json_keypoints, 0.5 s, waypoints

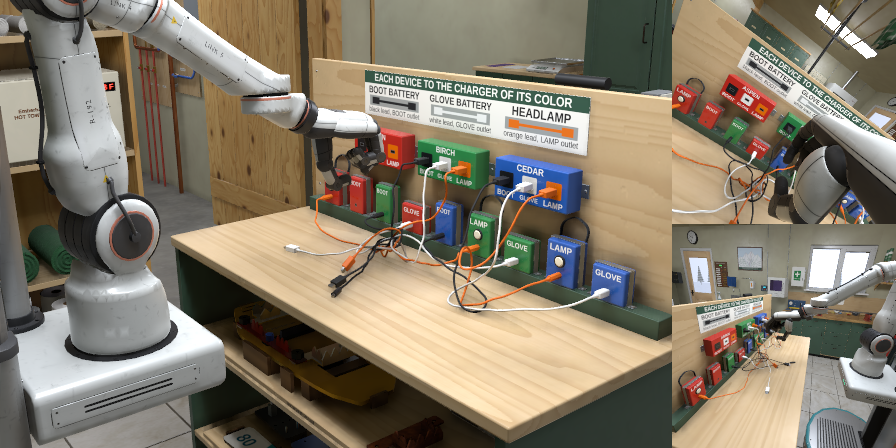R 593 89 191, 35 3 -94, 94 -3 35, 12, tips 24 43 154, 25 91 157, 9 62 105, -14 57 93, -31 55 85. Base. Camera -312 -1111 570, 55 78 -30, 81 -58 -2
{"arm": {"points": [550.2, 85.1, 303.2, 577.3, 89.1, 185.2, 607.7, 88.2, 196.6], "thumb": [24.4, 42.7, 154.4], "index": [24.9, 90.9, 156.7], "middle": [8.8, 62.0, 105.4], "ring": [-13.8, 56.6, 93.4], "little": [-30.6, 55.4, 84.8]}, "base": [0.0, 0.0, 0.000]}

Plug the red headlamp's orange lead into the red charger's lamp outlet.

{"arm": {"points": [553.1, 93.1, 258.6, 568.0, 86.9, 138.6, 594.9, 103.7, 145.4], "thumb": [24.5, 42.4, 155.1], "index": [24.2, 91.3, 157.2], "middle": [9.2, 61.8, 105.1], "ring": [-13.9, 56.8, 93.2], "little": [-30.4, 55.4, 85.0]}, "base": [0.0, -0.1, 0.000]}
